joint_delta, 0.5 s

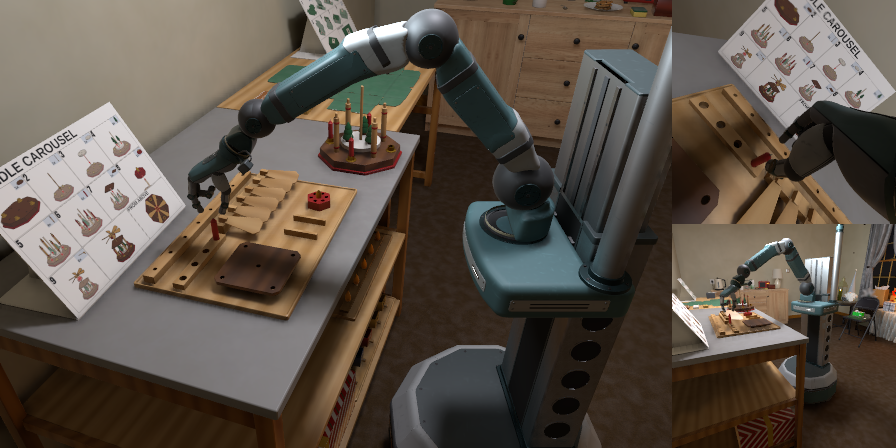R joints 6 31 91 19 0, 702 -49 863, 2 0 -100, 99 -10 2, 19, tips 15 23 124, 15 71 126, 7 43 74. Torso joints 474. Base. Camera 423 937 1486, 1 -83 -56, -100 -1 -1

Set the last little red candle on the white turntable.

R500530520450501488t499507500i500487500m500500499 B500500500
